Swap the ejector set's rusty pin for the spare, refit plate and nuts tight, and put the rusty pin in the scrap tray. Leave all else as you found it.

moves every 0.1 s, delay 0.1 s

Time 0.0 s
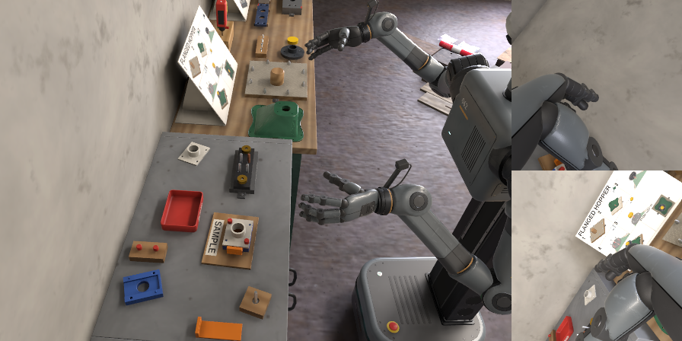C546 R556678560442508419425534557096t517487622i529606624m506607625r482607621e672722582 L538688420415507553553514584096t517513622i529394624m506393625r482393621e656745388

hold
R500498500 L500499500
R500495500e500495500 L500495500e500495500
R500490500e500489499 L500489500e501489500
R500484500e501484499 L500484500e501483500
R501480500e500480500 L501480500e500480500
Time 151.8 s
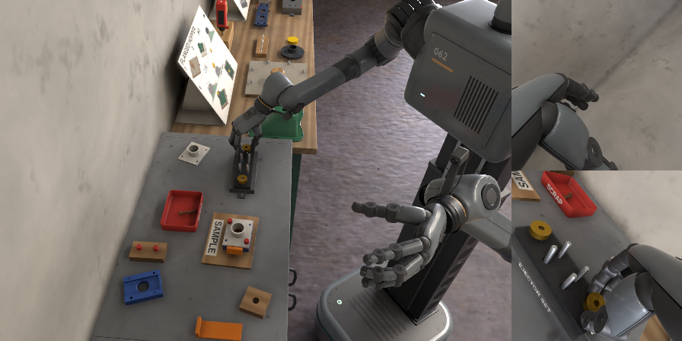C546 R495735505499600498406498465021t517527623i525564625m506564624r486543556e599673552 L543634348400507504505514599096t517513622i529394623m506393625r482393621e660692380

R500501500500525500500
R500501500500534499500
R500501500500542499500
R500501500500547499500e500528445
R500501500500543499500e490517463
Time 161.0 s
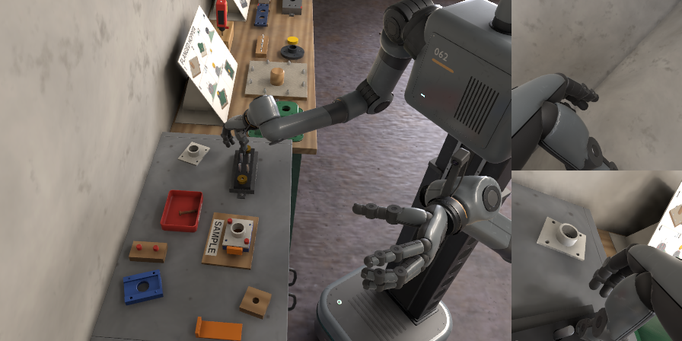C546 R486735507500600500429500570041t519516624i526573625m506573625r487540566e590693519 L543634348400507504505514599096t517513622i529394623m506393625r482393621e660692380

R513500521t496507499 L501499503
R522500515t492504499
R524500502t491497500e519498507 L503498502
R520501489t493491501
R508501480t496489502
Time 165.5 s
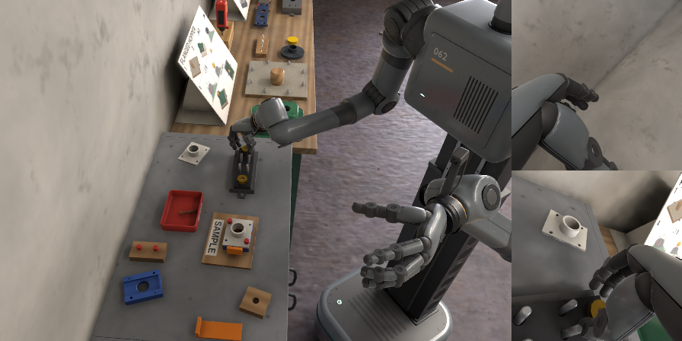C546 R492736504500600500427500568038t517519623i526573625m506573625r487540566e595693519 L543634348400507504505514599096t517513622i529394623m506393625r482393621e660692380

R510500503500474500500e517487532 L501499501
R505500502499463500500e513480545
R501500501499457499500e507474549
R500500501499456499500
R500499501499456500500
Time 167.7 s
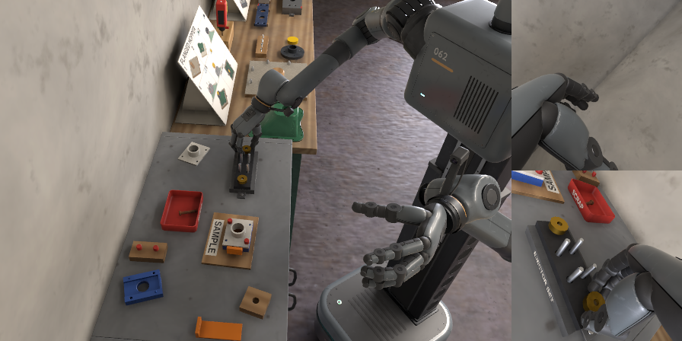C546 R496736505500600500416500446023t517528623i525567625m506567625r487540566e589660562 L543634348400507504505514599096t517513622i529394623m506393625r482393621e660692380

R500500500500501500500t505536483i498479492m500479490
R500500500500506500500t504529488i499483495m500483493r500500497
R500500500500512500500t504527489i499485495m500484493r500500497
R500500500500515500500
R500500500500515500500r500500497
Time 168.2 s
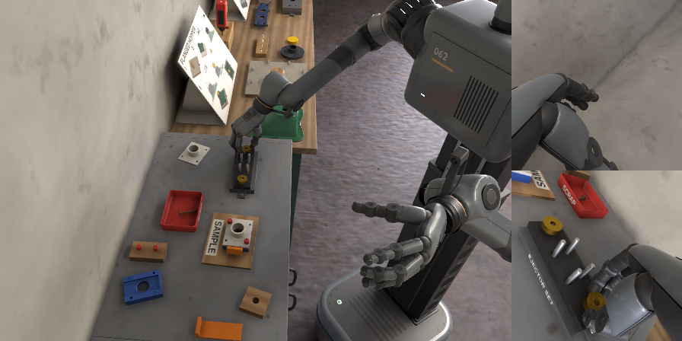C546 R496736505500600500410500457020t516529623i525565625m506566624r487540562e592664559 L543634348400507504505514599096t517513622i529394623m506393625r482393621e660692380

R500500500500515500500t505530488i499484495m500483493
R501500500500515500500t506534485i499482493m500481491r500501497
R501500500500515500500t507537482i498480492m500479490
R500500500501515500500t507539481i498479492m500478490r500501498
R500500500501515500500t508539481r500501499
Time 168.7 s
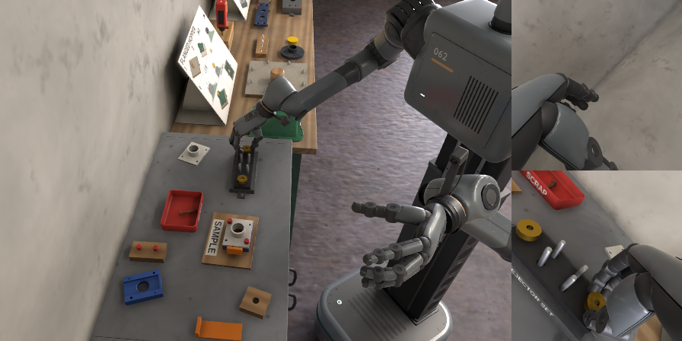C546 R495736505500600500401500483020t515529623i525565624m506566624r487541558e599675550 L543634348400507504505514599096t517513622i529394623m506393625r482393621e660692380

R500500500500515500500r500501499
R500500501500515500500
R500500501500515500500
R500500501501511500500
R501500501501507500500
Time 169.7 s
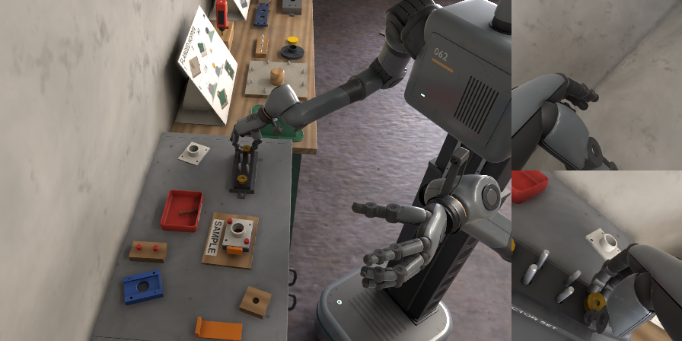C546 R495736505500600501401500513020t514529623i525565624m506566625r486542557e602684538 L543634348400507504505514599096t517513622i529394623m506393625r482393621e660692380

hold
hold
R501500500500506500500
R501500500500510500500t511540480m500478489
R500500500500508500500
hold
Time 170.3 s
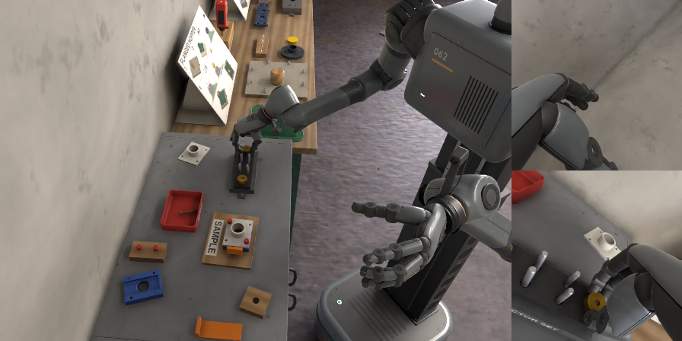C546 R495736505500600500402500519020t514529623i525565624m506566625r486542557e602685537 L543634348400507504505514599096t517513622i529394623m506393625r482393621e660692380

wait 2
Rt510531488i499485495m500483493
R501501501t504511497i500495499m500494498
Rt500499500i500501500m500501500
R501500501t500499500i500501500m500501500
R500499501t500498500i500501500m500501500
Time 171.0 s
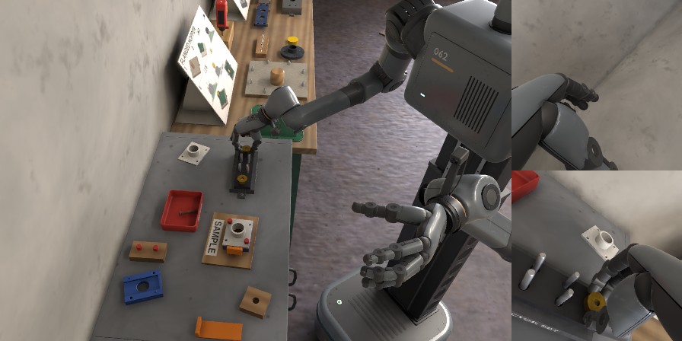C546 R495736505499600500402499522022t514528623i525566625m506567625r486542557e602686536 L543634348400507504505514599096t517513622i529394623m506393625r482393621e660692380

R500497501t501498500i500502500m500501500
R500489500t501494500i501505500m500505500r500499501
R501478500500500501500t502489500i501512499m500510499r500499505
R504467499500501505500t502486500i502516499m500514499r500498506
R509462499501502509500t502484500i502517500m500516499r500498506
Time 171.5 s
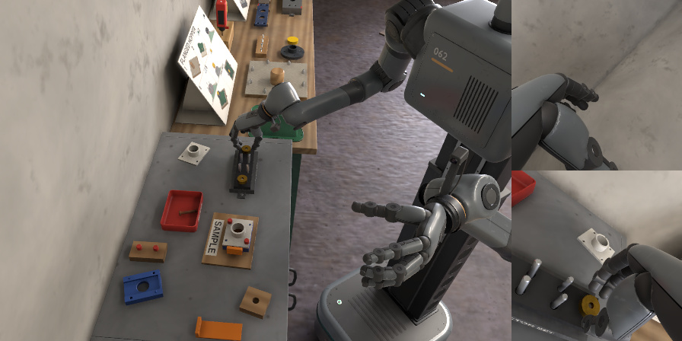C546 R495731505499600500403499522035t515521623i526572625m506573625r487542558e602685536 L543634349400507504505514599096t517513622i529394623m506393625r482393621e660692380

R513466499501503515500t501487500i501512500m500512500r500499505e529493501
R517473499501503519500
R519476498500503521500i500502500r500501502
R518477498500503521500
R517478498500503520500r500500501e539485492
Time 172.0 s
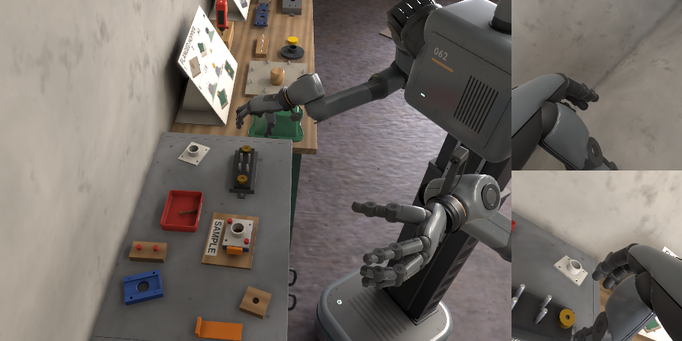C546 R502713505471596502408471527069t516504623i528590624m506590625r487540566e620682535 L543634349400507504505514599096t517513622i529394623m506393625r482393621e660692380

R515481498500503519500e529481503
R512486498499502515500e520484505
R508492498499501510500e513490502
R504497499
R501499499
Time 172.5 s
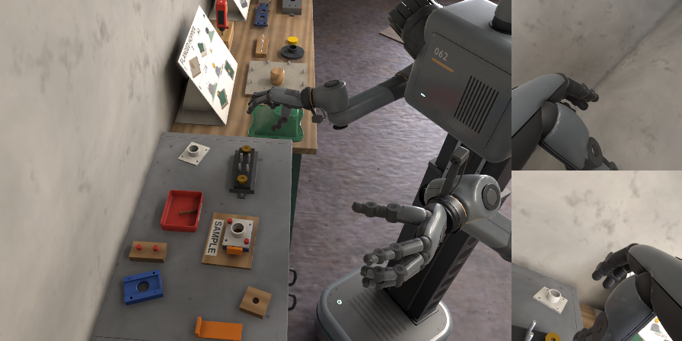C546 R508703504444583505422446532070t516503623i528590624m506590625r487540567e634674533 L543634349400507504505514599096t517513622i529394623m506393625r482393621e660692380

R500500499
hold
hold
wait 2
R500500500500500501500
hold
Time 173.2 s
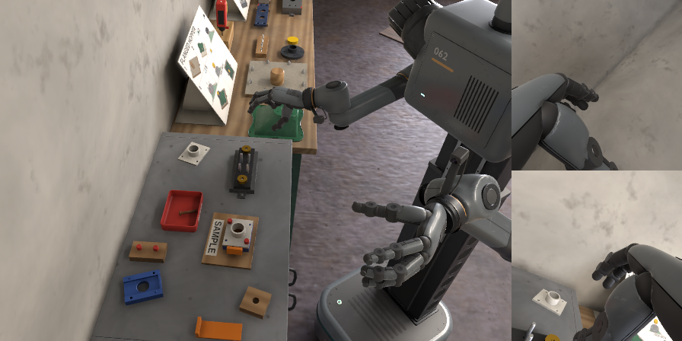C546 R508703504443582504423445532070t516503623i528590624m506590625r487540567e635674533 L543634349400507504505514599096t517513622i529394623m506393625r482393621e660692380

hold
hold
hold
hold
hold
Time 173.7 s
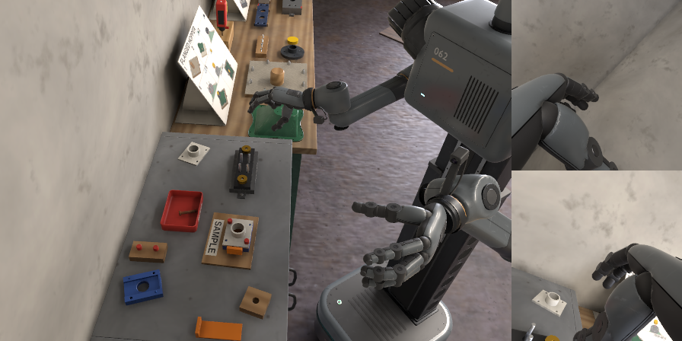C546 R508703504443582504423444532070t516503623i528590624m506590625r487540567e635674533 L543634348400507504505514599096t517513622i529394623m506393625r482393621e660692380

hold
hold
hold
hold
hold
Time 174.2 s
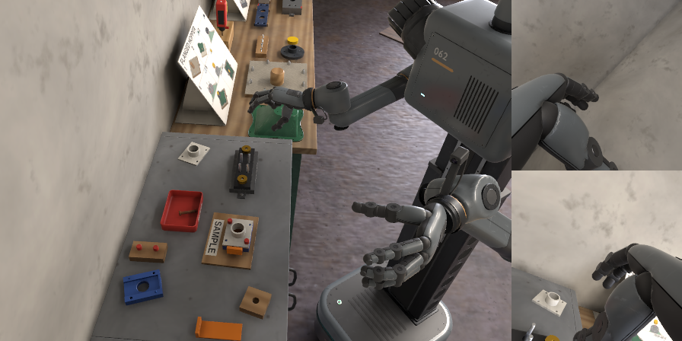C546 R508703504443582504423444532070t516503623i528590624m506590625r487540567e635674533 L543634348400507504505514599096t517513622i529394623m506393625r482393621e660692380

done
